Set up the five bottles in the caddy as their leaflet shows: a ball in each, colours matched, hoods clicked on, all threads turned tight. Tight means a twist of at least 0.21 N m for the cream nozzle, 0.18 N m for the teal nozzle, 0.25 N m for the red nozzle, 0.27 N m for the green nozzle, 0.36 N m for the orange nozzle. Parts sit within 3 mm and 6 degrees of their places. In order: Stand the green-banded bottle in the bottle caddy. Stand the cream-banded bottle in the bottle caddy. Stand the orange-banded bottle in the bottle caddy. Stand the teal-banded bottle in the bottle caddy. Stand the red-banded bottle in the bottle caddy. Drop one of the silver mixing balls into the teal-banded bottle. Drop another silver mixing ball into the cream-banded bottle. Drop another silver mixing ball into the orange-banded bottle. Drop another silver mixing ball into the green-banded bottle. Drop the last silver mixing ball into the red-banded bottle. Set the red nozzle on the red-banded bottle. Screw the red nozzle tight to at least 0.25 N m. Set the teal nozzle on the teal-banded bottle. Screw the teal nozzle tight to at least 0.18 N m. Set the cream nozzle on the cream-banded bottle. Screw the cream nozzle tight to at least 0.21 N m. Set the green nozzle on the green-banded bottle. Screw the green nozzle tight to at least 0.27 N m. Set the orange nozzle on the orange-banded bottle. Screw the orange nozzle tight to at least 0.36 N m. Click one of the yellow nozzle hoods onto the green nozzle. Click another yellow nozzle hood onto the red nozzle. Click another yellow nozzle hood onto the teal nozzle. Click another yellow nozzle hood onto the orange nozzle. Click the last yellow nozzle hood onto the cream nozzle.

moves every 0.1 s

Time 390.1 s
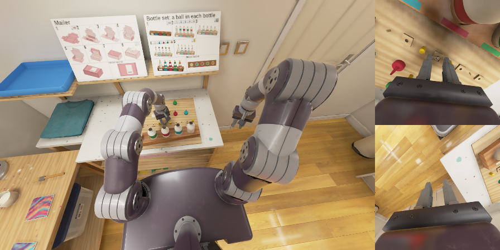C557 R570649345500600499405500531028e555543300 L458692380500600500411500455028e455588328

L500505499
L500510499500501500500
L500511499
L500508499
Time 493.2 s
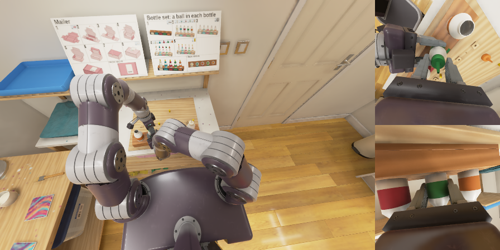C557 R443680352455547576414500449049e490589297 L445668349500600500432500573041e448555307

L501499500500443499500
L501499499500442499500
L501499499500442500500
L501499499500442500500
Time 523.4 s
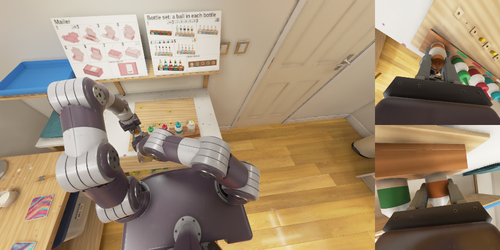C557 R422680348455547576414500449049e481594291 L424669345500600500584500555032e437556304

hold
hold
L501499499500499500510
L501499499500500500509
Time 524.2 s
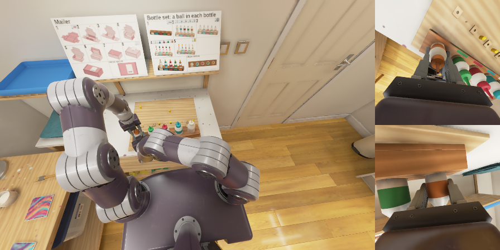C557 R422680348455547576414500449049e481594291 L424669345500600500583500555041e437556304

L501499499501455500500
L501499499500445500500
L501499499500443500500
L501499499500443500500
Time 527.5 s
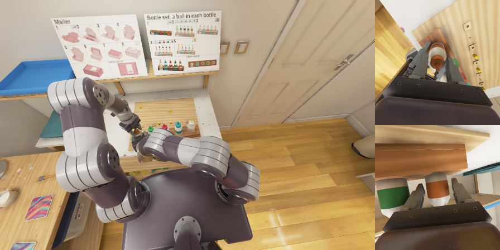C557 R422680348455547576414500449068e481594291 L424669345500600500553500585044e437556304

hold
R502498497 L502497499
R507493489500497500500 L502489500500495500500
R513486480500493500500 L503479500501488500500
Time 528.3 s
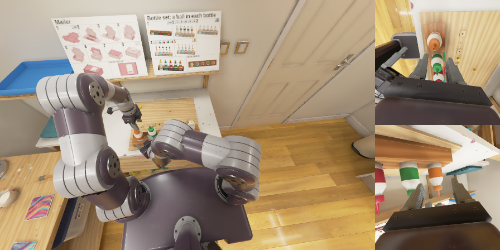C557 R438667330435547559433501426068e493577288 L432654350499600500500500600044e442549300

R553475484497485498500 L535503535500463499500
R558480497497492498500 L532509545500464499500
R560486512497502497500 L527516549500477499500
R560490524497511497500 L522524547
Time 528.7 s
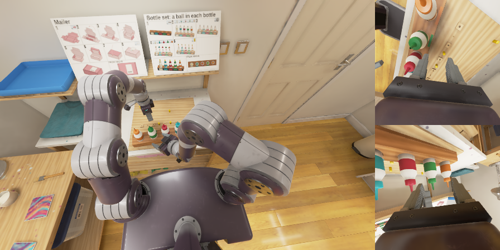C557 R463659330433552553438500422068e511563290 L444659368500600499460501592044e447558311

R559493531497517497500 L516538536501500500500
R561495533497520496500 L510550524502502500500
R563495532496521496500 L506555514
R563495529496521496500 L503553507
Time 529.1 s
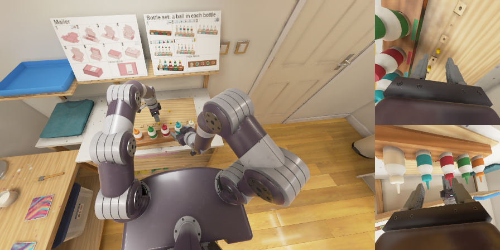C557 R490657344453558566418499442068e524557294 L448680378500600499461501592044e450577324

R564496527496522496500 L502540502501501500500
R566496525496523497500 L501526500
R567496521495523497500 L500512499
R567497518495523497500
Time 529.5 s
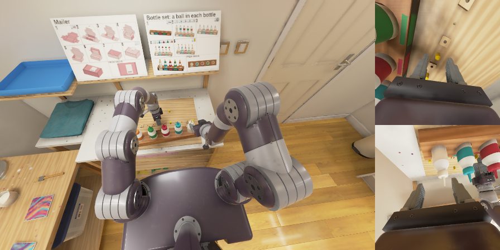C557 R518656355478565572404499471068e535552295 L448690378500600499462500592044e450586328

R568497516496523498500
R570497515496523498500
R569496514496523499500
R569496512497523499500
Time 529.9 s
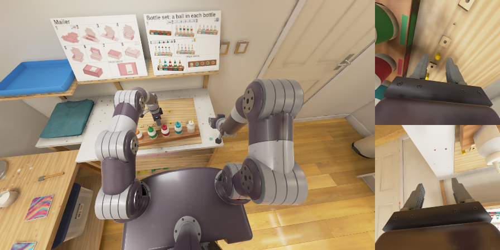C557 R548655361501570571400499503068e545550296 L448690379500600500462500593044e450586328

R567497511498521499500
R563496511500519499500
R549497507500515499500
R532497504500510499500
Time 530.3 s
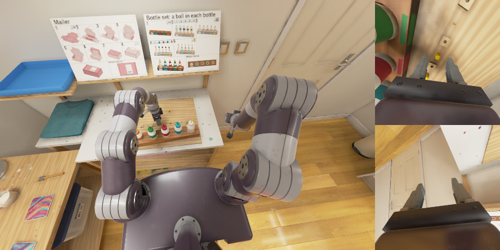C557 R571654365518571568403499526068e553550298 L448690379500600500462500593044e449586328

R516498501
R506498500
R501498499500501499500
hold
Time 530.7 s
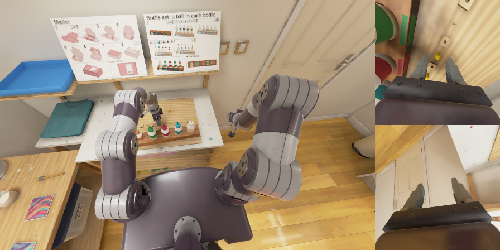C557 R574654366520571568404500529068e554550299 L448690379500600500462500593044e450586328

hold
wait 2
R499499499 L499500499
hold
R499499498 L499499499
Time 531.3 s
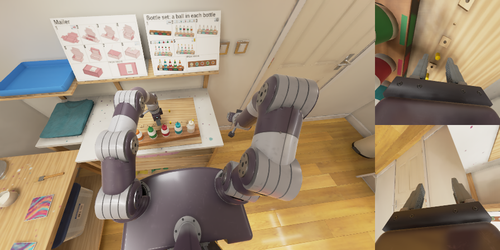C557 R574654366521571568404500529068e554550299 L448690379500600500462500593044e449586328

hold
hold
hold
L499499499500500500483
hold
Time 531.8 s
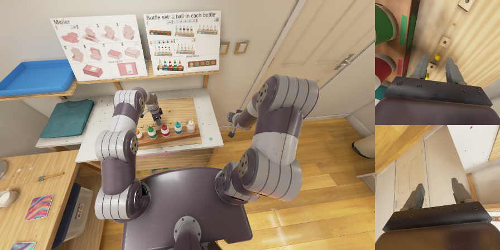C557 R574654366521571568404500529068e554550299 L448690379500600500462500593043e449586328

hold
L500499499
L500503499
L500510499
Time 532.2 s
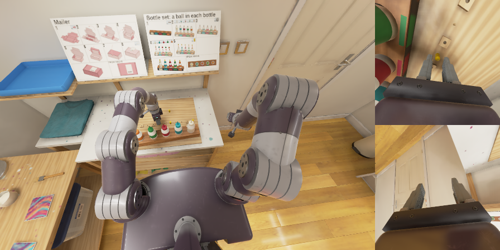C557 R574654366521571568404500529068e554550299 L448692379500600500462500593027e449586328

L499513499500501499500
L499512499
L499508499501500500500
hold
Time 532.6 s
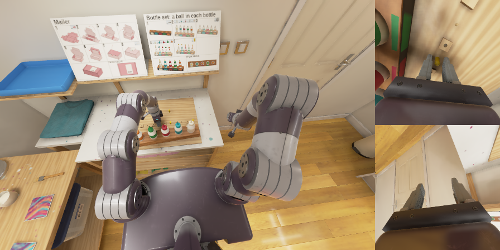C557 R574654366521571568404500529068e554550299 L447697378500600500463500593027e449590329

hold
hold
hold
L500499499500500500479
hold
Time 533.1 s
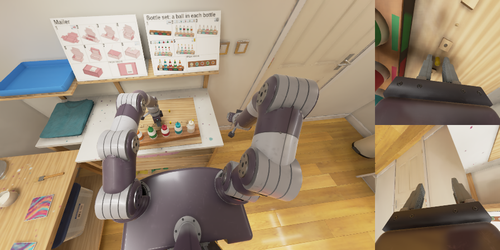C557 R574654366521571568404500529068e554550299 L447696378500600500463500593019e449590329

hold
hold
L500494499
L500484499
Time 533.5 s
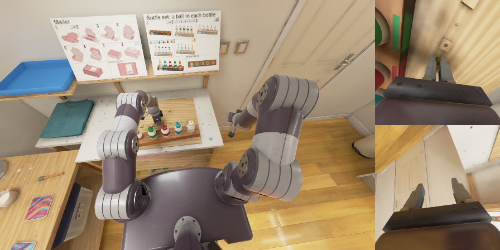C557 R574654366521571568404500529068e554550299 L448695378500600500463500593012e449589329

Re503496512 L502469497500501500500e500493498
L506454493
R500500499 L511447486500502500500
L515447477499504500500
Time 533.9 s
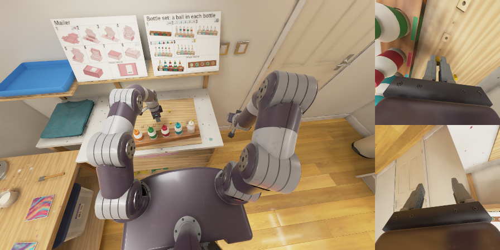C557 R574655366521571568404500529068e555550301 L450679376500600501464499593012e451577321

L511450469
L500455462
L489461458499498499500
L480468456499495500500
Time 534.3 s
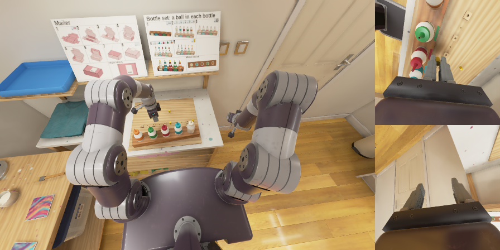C557 R574655366521571568404500529068e554550302 L451659361500600502465498594012e451558306

L478479462498494500500
L484491474498495500500
L491499485
hold
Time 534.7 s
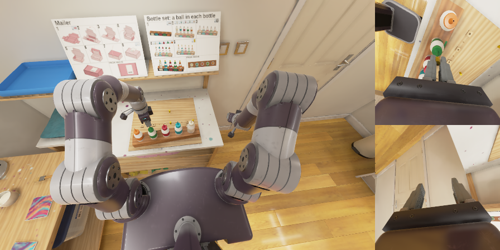C557 R574655366521571568404500529068e555550302 L444654349500600500459500591012e448551297

hold
hold
hold
hold
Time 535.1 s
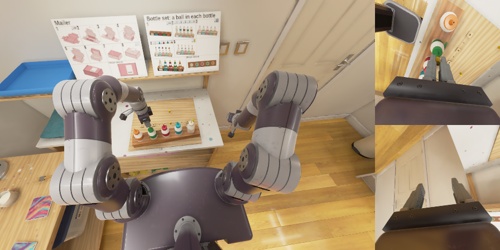C557 R574655366521571568404500529068e554550302 L444654349500600500459500591012e448551297

L500507499
L500515499
L500517499
L499515499
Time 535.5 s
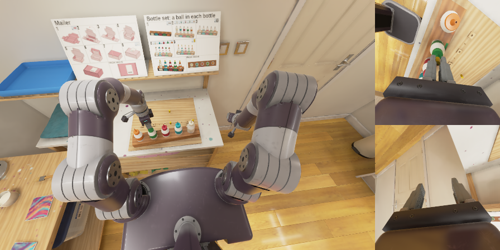C557 R574655366521571568404500529068e554550302 L444659349500600500459500591012e448554300

L499510498
L500506497
L500506498
hold
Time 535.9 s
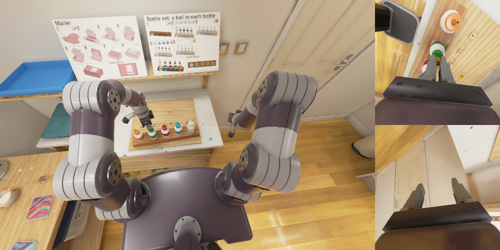C557 R573655366521571568404500529068e554550303 L444661350500600501459499591012e447554301

hold
L499502499500500500515
R499499500 L499500498
L500499499
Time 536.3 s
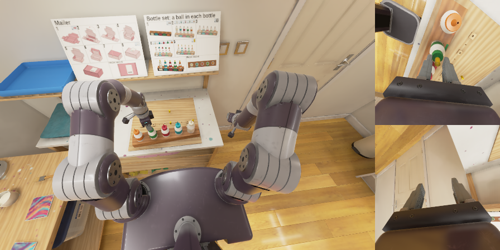C557 R574655366521571568404500529068e554550302 L444661349500600500459500591027e448554300

L500495499
L501485500
L504477503500501500500
L514482515500503500500
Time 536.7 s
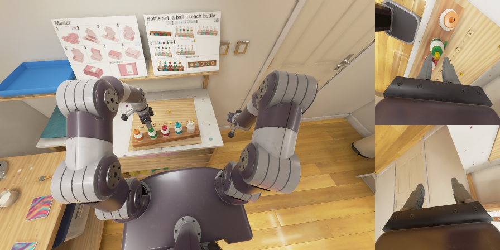C557 R574654366521571568404500529068e554550302 L446655351500600501460499592027e448552298

L523495527500505500500
L529516535
L532534539500501499500
L532544539
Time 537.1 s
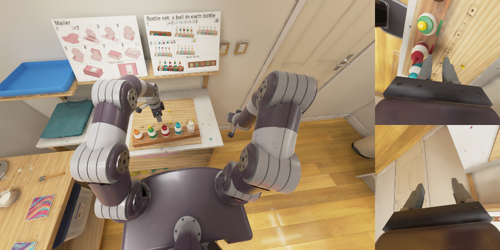C557 R573655366521571568404500529068e554550302 L458664367500600499464501593027e454561310

L529547537501498500500
L524550532
L519552527
L512542517
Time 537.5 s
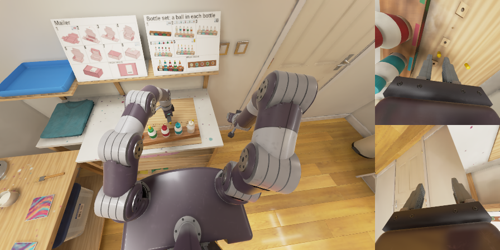C557 R573655366521571568404500529068e554550301 L468685380499600498462501593027e460584325

L505529508
L501515502
hold
hold
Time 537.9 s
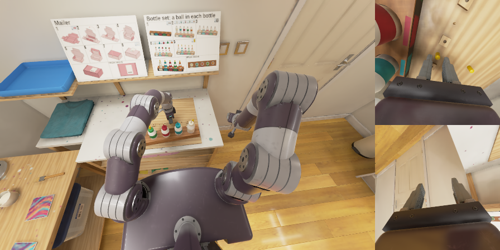C557 R574655366521571568404500529068e554550302 L469691381500600500462500593027e462591327

hold
hold
L499507499
L499514498
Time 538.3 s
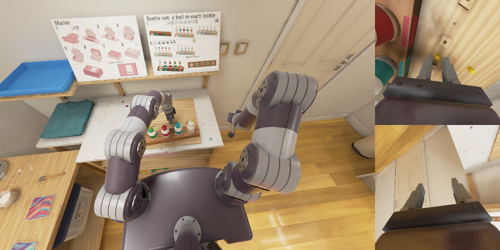C557 R573655366521571568404500529068e554550302 L469693381500600500462500593027e461592328

L499514498
L499510499
L499506499
hold
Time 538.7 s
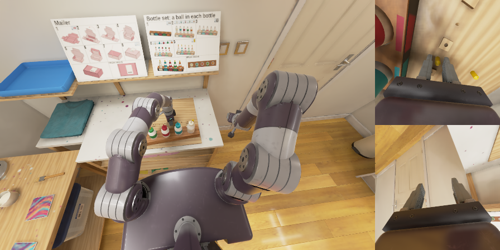C557 R573655366521571568404500529068e554550302 L469698381500600500462500593027e462595328

hold
hold
L500499499500500499480
hold
L499499499
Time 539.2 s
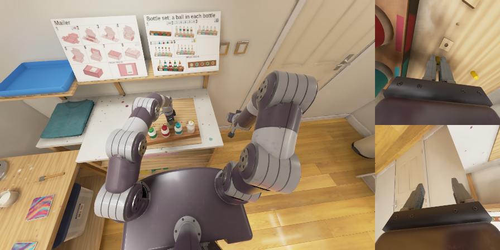C557 R573655366521571568404500529068e554550302 L469698381500600500462500593013e461595328

hold
L499493499
L500484499
L499470497
